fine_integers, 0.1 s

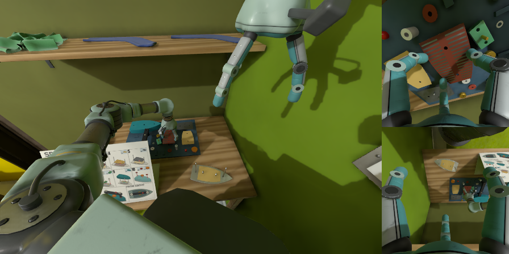R 383 22 556, 0 0 -100, 0 100 0, 142, tips 0 -82 147, 71 41 147, -71 41 147. L 561 384 54, 0 0 -100, -56 83 0, 77, tips 0 51 146, 34 -26 146, -37 -27 146. Base. Camera 113 24 681, 64 31 -70, 42 -91 -1
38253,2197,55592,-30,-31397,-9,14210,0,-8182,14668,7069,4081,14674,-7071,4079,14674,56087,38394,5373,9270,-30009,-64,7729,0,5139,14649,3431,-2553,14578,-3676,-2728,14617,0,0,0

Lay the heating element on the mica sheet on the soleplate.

38266,2182,55582,-30,-31407,-23,14210,0,-8180,14669,7067,4080,14675,-7068,4078,14675,56088,38416,7053,9271,-29998,-82,6238,0,2875,14263,1868,-1121,14050,-1588,-938,13951,6,6,1
